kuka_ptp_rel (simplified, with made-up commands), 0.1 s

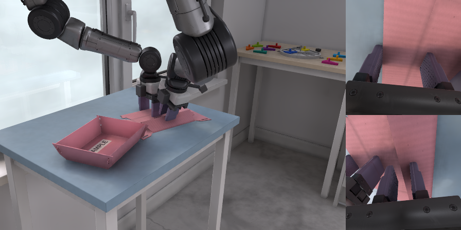R joints 12 23 -52 84 36 -59 56, 379 -95 33, 9 32 -94, -25 -91 -33, 23. L joints 23 3 -60 62 24 -72 34, 407 0 13, -1 -2 -100, -27 -96 2, 64. Torso joints 570. Camera -434 -693 436, 75 54 -38, 59 -81 3

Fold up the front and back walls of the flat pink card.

R: PTP_REL {A1 0.29, A2 1.52, A3 -0.67, A4 1.84, A5 0.64, A6 -0.39, A7 1.00}
R: GRIP(23.1)
L: PTP_REL {A1 0.01, A2 0.01, A3 0.01, A4 0.22, A5 0.00, A6 -0.18, A7 0.07}
L: GRIP(64.0)
SET_torso({t1 -1.1})
